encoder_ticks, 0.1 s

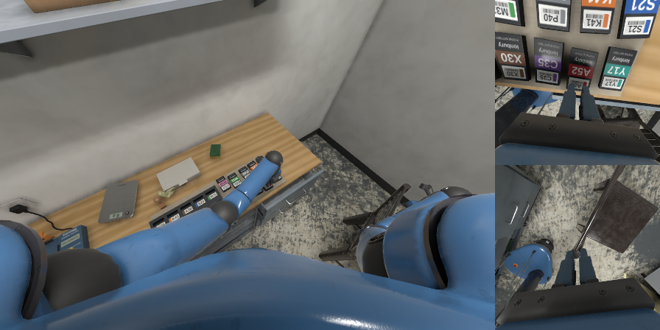R joints 69 28 75 0 -103 123, 265 -703 127, 1 0 -100, -21 -98 0, 13. L joints -41 32 56 0 -89 -111, 491 -140 68, 0 0 -100, 47 -88 0, 13. Torso joints 757. Base. Camera 100 -4 869, 54 -3 -84, -6 -100 0
2837,2366,2898,2052,881,3447,13,1584,2418,2690,2051,1038,783,13,757,0,0,2048

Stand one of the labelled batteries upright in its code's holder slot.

2837,2365,2894,2052,885,3447,13,1584,2418,2685,2051,1042,783,13,761,0,0,2048
